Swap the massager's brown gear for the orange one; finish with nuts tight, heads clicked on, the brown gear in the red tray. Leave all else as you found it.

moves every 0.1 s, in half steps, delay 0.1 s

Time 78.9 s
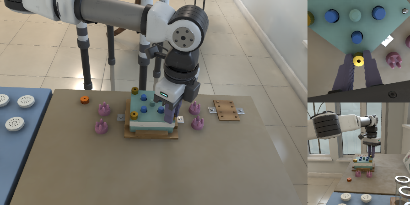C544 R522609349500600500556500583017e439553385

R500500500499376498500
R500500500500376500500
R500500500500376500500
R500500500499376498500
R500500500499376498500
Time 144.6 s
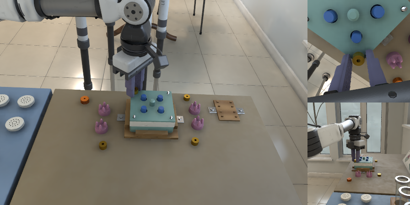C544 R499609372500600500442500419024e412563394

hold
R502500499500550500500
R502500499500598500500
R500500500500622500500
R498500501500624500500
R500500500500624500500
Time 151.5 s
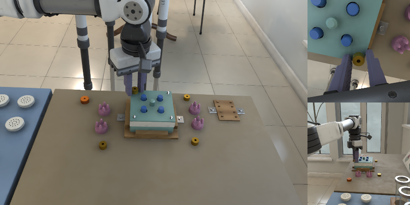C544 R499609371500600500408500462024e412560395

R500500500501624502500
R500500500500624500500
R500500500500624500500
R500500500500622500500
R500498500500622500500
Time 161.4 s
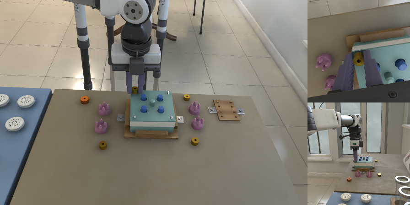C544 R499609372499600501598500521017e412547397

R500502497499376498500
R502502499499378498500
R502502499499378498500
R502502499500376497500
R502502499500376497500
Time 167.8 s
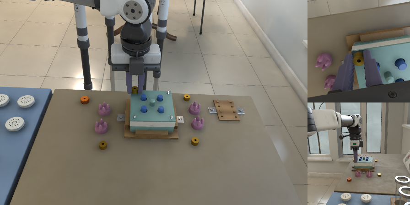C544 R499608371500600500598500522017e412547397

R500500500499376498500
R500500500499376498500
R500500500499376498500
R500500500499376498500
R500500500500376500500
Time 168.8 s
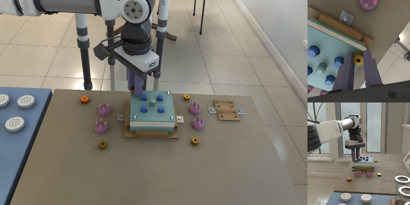C544 R499608372500600500424500565016e412559395

R499500498499378498500
R499500498499376498500
R500500500499376498500
R500500500498376501500e502500499
R500500500498382501500e497480503
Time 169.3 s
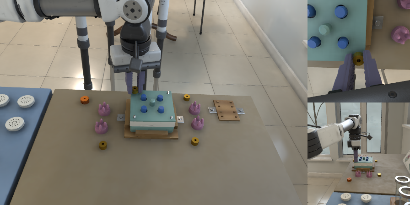C544 R499608371500600500407500462016e412564395

R500500500500414500500
R500500500500450500500
R500498500500478500500
R500494500
R500492500
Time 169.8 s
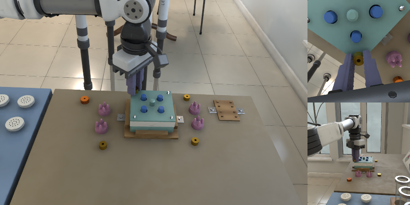C544 R499608371500600500441500419016e412562395

R500492500
R500494500
hold
hold
hold
R500494500
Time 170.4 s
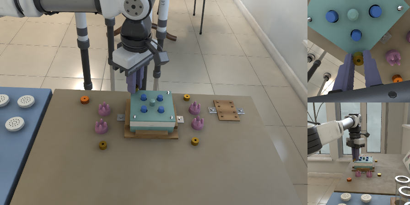C544 R499607371500600500441500419016e412561395

R498488501500504500500
R487476506500526500500
R471470512500550500500
R452478520500578500500
R438496526502596499500
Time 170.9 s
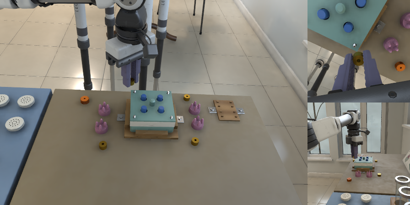C544 R495602373500600499423500436016e410558397

R440516525502606499500
R453530522503608500500
R472550513501608502500
R484564506501606502500
R493570501501600502500
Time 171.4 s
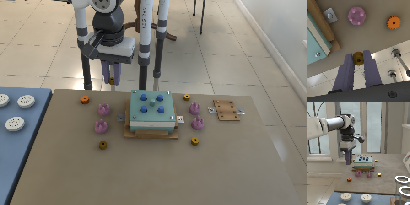C544 R483609378500600500403500525016e397556406

R498566501500590500500
R501552502500560500500
R500534500500528500500
R500516500500508500500
hold
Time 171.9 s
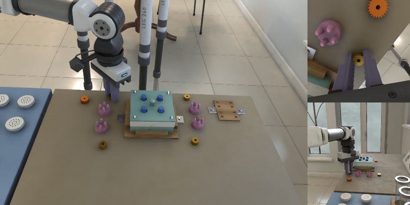C544 R482623379500600500431500572016e396559407

R500502500
R500502500500500500500
R500502500500500500511
hold
hold
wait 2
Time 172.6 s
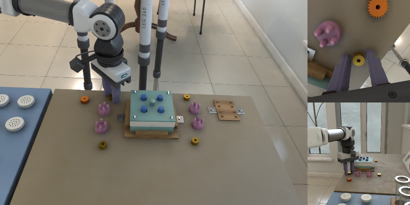C544 R483623379500600500431500572027e396559407

hold
R500486500
R500466500500504500500
R499438498500518500500
R505420496500532500497
R527422482500546500500
R554438467500552500500
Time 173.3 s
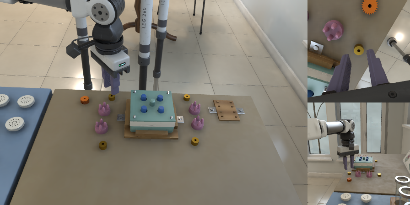C544 R483612378500600500440500580027e397553407

R573462453500552500500
R584482447500550500500
R584492444502546499500
R579496448500540500500
R561496461500532500500
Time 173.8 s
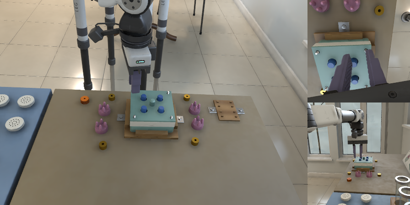C544 R501602367500600500481500598024e415545396

R542498472499522498500
R521500485499510498500
hold
hold
hold
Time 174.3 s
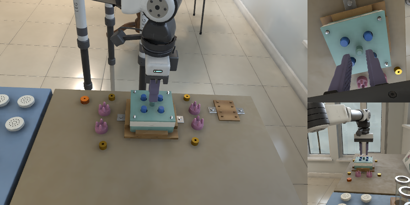C544 R510602360500600500498500600024e425544392

R500516500500500500500
R498532501
R498538501
R498532501
R500520503
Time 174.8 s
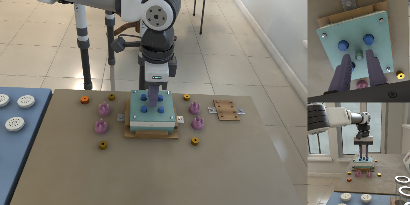C544 R510607360500600500498500600024e425546391

hold
R500500500
R499500498500500500483
hold
R500500500
hold
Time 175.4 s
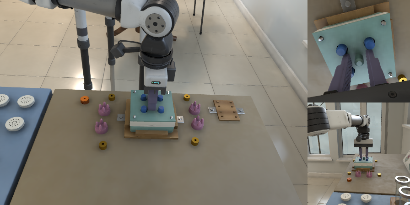C544 R510609361500600500498500600024e425547391

hold
hold
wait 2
R500478500
R499456496
R494450471
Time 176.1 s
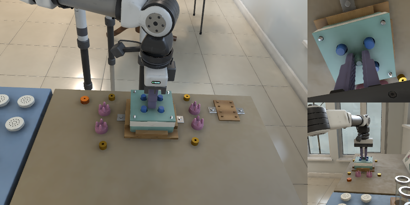C544 R510608361500600500498500600013e425546391

R488462442
R483478418
R480492402
R477500396
R477504396
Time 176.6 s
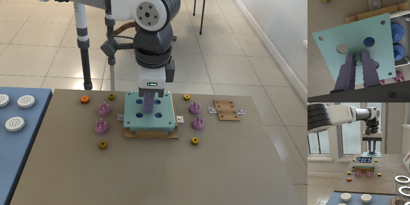C544 R507599345500600501498499600013e428545390

R477510396
R480522402
R485552426
R491578455
R496586480
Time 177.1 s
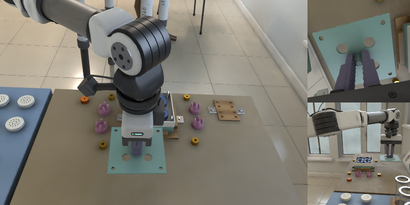C544 R502604320500600501498499600013e439551386

R499574493
R500554500
R500534500
R498518501
hold
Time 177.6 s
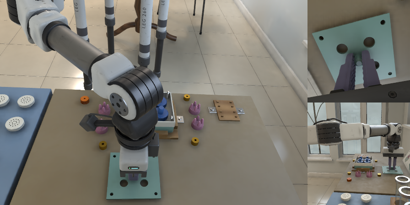C544 R501621318500600500498500600013e440559384

R500502500
hold
R500502500500502500512
hold
R500502500500500500500
hold
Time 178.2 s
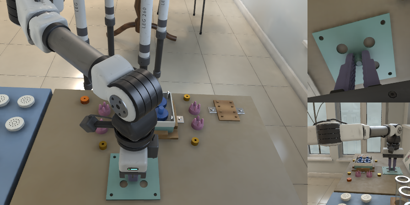C544 R501621318500600500498500600013e439560384

hold
hold
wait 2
R500482500
R501458502500496500500
R501426504500480500500
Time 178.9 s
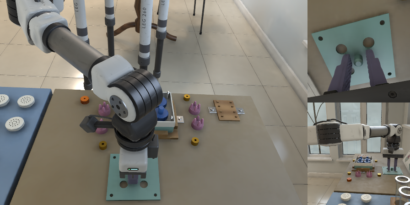C544 R501621318500600500498500600025e439559384

R504412515500462500500
R518428545500450500500
R532458581500446500500
R539484601500448500500
R542492606500450500500
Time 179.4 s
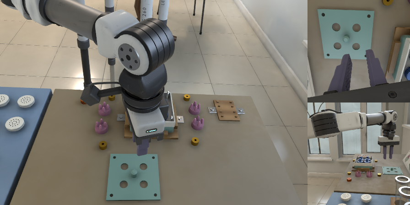C544 R505604327500600500466500594025e436550386

R541498604502452499500
R539498598502456499500
R530500579500466500500
R521500556500476500500
R511500528503488500500
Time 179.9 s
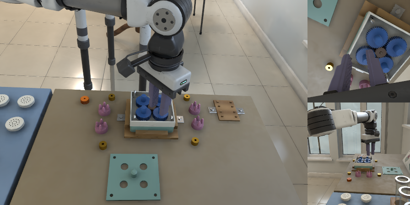C544 R514603352500600499432501573025e431548388

R503502510503496500500
hold
hold
R502516499
R502532499
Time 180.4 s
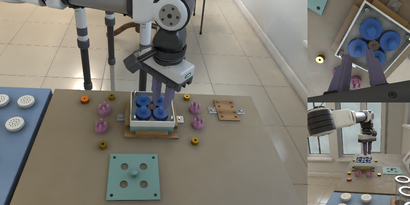C544 R516603356500600500428500569025e431548388

R502538499
R500532500
R500518500
hold
hold
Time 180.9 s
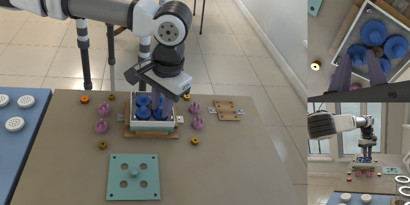C544 R516610355500600500428500569025e431552388

R500500500500500500484
hold
hold
hold
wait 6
R500478500
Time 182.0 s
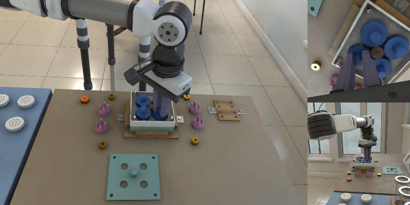C544 R516610355500600500428500569013e431552388

R502458496
R511446475
R522452452
R536472428
R542498414
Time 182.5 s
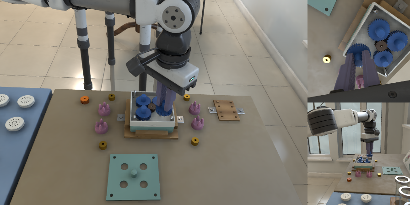C544 R518601350500600500428500569013e435548387

R539536422
R530568440
R516582466
R505576488
R499558498
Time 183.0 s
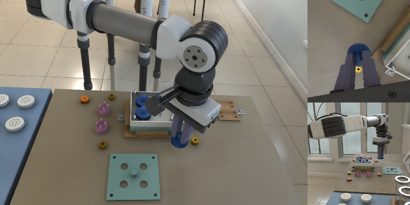C544 R526610334500600501428499569013e451555383

R498538501
R500518500
hold
R500502500
hold
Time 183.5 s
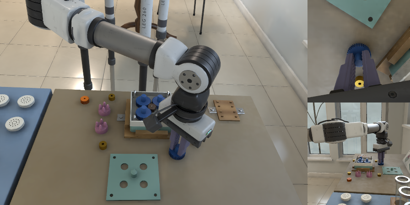C544 R526619334500600500428500569013e450559383

R500502500500500500512
hold
hold
hold
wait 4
R500480500
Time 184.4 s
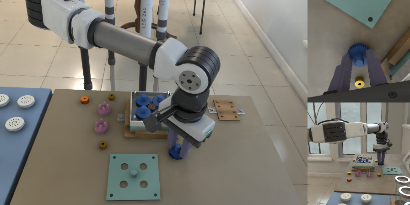C544 R526619334500600500428500569025e450559383

R498458501
R497432505
R490420516500498500500
R471438543
R452468570
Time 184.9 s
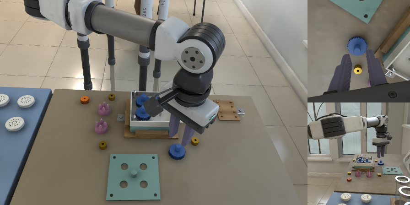C544 R525607335500600500427500569025e449553384

R440490587
R440496590
R442498589
R445500581503498500500e424500528
R457500563e443504522
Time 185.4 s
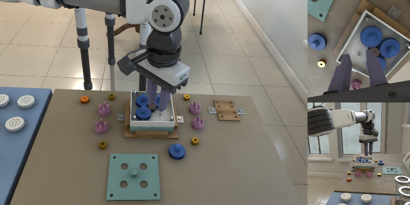C544 R511603356500600499427501569025e427548390

R472500545
R487500524
R495500510
hold
R500502500500500500500
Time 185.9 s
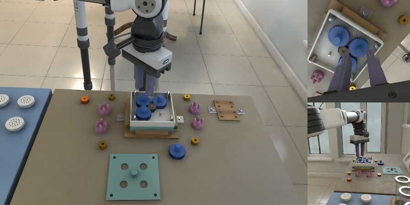C544 R505602366500600500427500568025e418548394

R500504500
R500518500
R499532498
R499536498
R500532500
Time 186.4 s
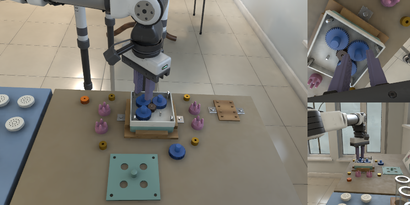C544 R504607366500600500427500568025e418550393

R500518500
hold
hold
R500500500500500500484
hold
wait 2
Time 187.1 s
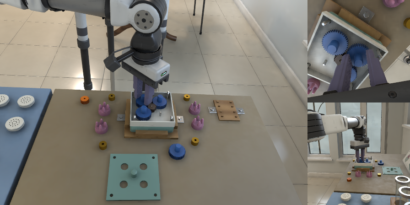C544 R504610366500600500427500568025e418552393

hold
hold
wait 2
R500480500
R496458498
R474446494
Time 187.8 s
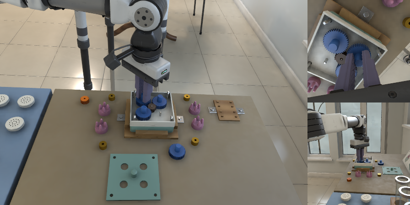C544 R505608366500600500427500568013e418551393

R444450487
R417470479
R397490475
R390500473
R391506474
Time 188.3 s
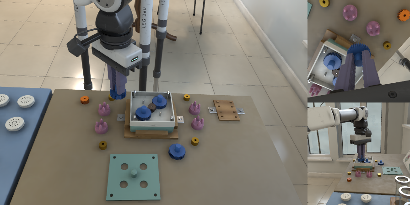C544 R486599361500600500427500568013e407548400

R407532477
R428562483
R460580490
R486578496
R499560498
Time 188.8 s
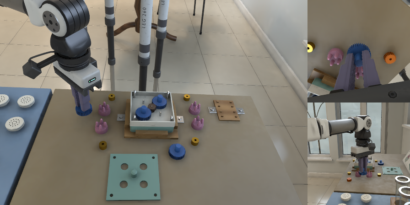C544 R468612356500600501427500568013e394555409

R503538500
R501518502
hold
hold
R500500500500500500512
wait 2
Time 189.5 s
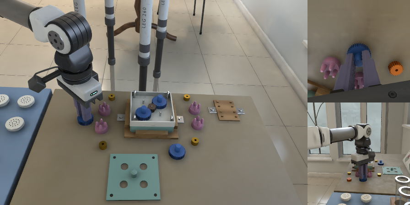C544 R468619357500600500427500568013e394559409

hold
hold
hold
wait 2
R499482498
R500462500
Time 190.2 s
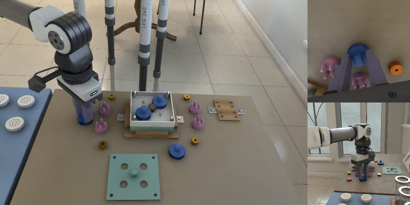C544 R468619357500600500427500568025e394559409

R503436500
R513426502500500500503
R544442505
R575468507
R593488508
